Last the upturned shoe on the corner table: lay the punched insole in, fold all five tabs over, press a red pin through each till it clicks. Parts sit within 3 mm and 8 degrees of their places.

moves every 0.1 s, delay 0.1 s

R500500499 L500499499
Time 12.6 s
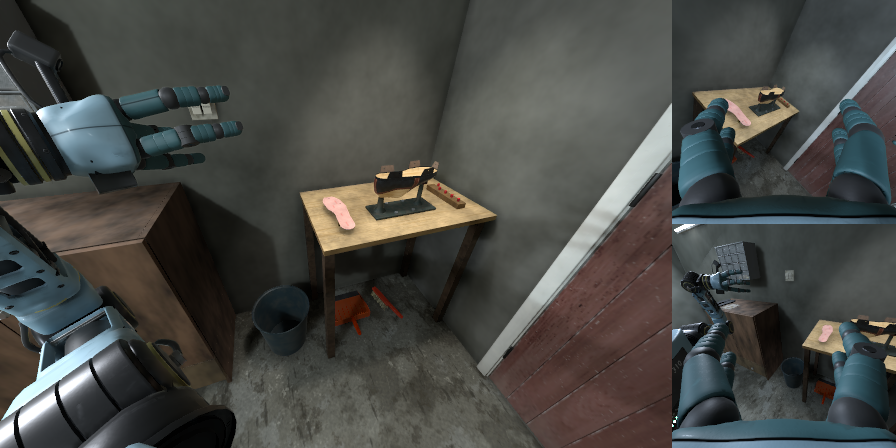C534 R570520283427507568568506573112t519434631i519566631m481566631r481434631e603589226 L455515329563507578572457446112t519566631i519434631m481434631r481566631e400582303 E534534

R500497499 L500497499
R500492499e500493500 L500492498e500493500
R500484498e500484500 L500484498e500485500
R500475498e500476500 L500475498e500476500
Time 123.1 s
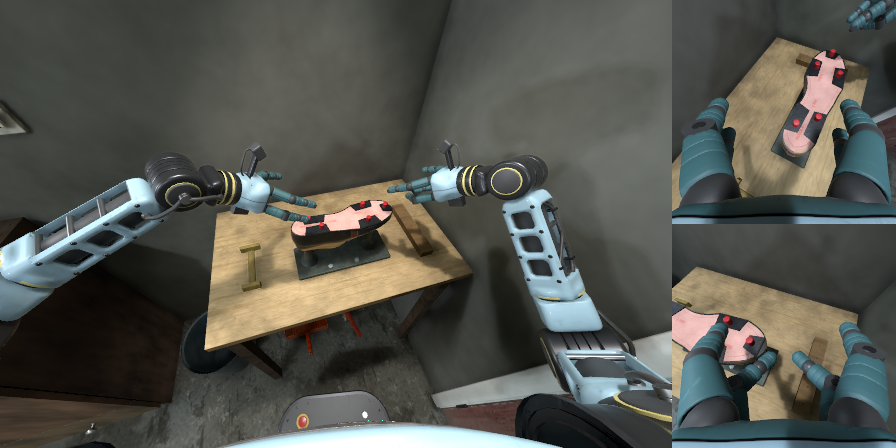C549 R547591363451560563579500561112t519434631i519566631m481517631r481484631e596600268 L472585347560560553566500425112t519567631i519434631m481434631r481566631e383568268 E495549

hold
hold
hold
hold
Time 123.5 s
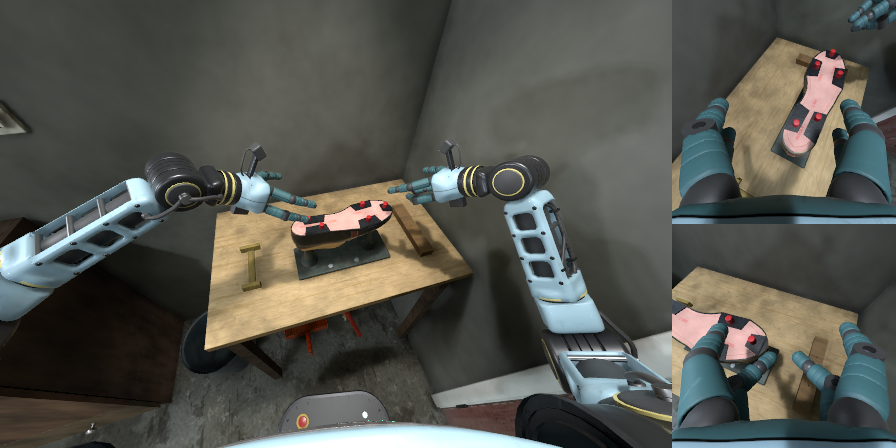C549 R547590362451560563579500561112t519434631i519566631m481517631r481484631e596601268 L472585348560560553566500425112t519567631i519434631m481434631r481566631e383568268 E495549

hold
hold
hold
hold
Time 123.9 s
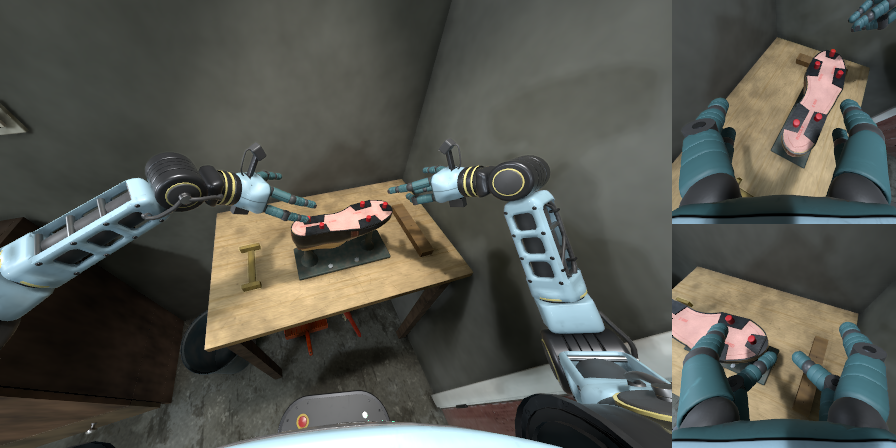C549 R547590362451560563579500561112t519434631i519566631m481517631r481484631e596601267 L472585348560560553566500425112t519567631i519434631m481434631r481566631e383568268 E495549

hold
hold
hold
hold
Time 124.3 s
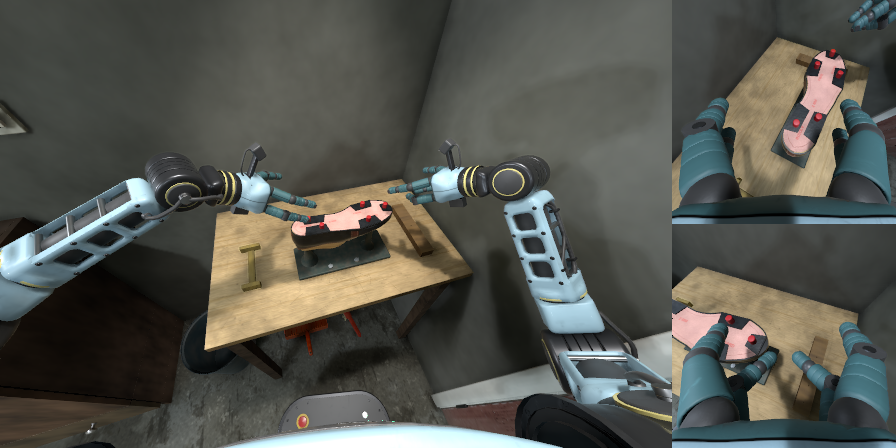C549 R547590362451560563579500561112t519434631i519566631m481517631r481484631e596601267 L472585347560560553566500425112t519567631i519434631m481434631r481566631e383568268 E495549

done
